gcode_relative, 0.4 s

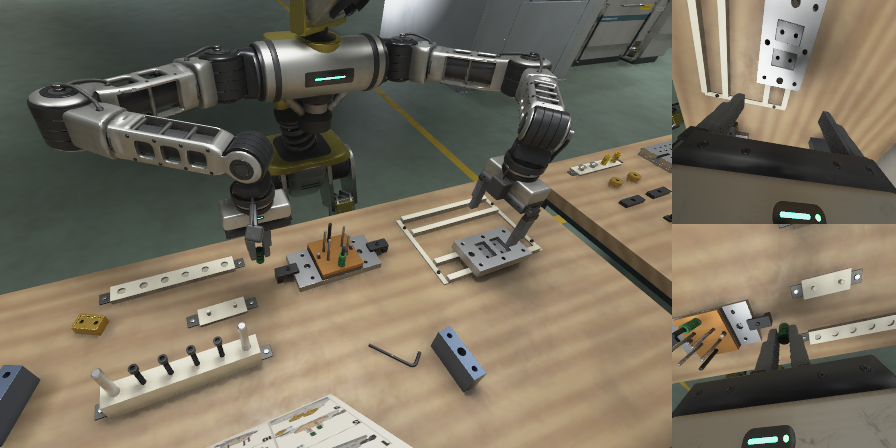R 376 -251 118, 0 0 -100, -3 -100 0, 15. L 500 200 158, 0 0 -100, 100 -3 0, 104. Base. Camera 813 -338 627, -62 35 -70, 42 90 8

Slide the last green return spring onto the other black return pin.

T1 G91 G1 X-24.0 Y96.8 Z26.7 A0.0 B0.0 C0.0 S0.0
